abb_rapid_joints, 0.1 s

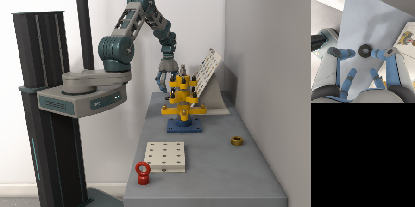R joints -36 -59 39 96 0 46 87, 156 514 65, 0 -1 -100, 99 14 0, 66, tips 0 -42 157, 42 0 158, 0 42 157, -42 0 158. Torso joints 573. Base. Camera 1111 -841 482, -59 76 -29, 80 60 -4
MoveAbsJ [-35.9,-59.2,39.4,95.7,-0.2,45.6,87.1], vmax, fine, tool0;
g_MoveTo 65.5;
Set_thumb [0.0,-42.5,157.3];
Set_index [42.4,0.0,157.6];
Set_middle [0.0,42.1,157.5];
Set_ring [-42.4,0.0,157.6];
Set_torso [573.4];
Set_base [0.0,0.0,0.0];

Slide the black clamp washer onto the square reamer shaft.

MoveAbsJ [-37.6,-57.9,43.1,93.3,-0.3,43.6,88.1], vmax, fine, tool0;
g_MoveTo 65.7;
Set_thumb [0.0,-42.1,157.4];
Set_index [42.8,0.0,157.7];
Set_middle [0.0,42.3,157.6];
Set_ring [-42.8,0.0,157.6];
